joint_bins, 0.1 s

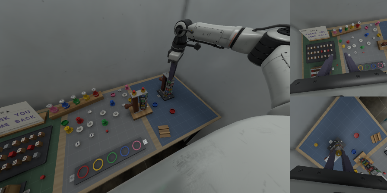R joints 100 55 -101 75 -83 89 164, 530 -400 985, 0 0 -100, -57 82 1, 24. L joints 126 73 -98 121 -83 93 48, 429 320 1135, 38 0 -93, 0 -100 0, 49. Torso joints 391. Base. Head -25 48. Camera 141 -33 1358, 61 -28 -74, -42 -91 0

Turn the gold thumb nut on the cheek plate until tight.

128 128 128 128 128 128 128 78 128 128 128 128 128 128 128 97 128 128 128 128 128 128
